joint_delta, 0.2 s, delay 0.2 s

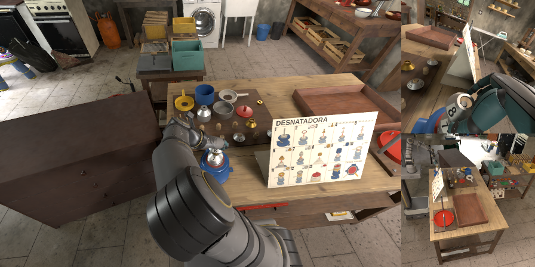R joints -87 34 -67 115 -15 61 147, 426 50 193, 41 -15 -90, -32 -95 2, 38, tips 13 5 104, 12 74 105, 5 37 60. Torso joints 572. Base. Head -6 49. Camera 17 151 741, 66 -7 -75, -10 -99 0

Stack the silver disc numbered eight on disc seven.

R546556554506536449510496t500503500i500497500m500500501 B500500500
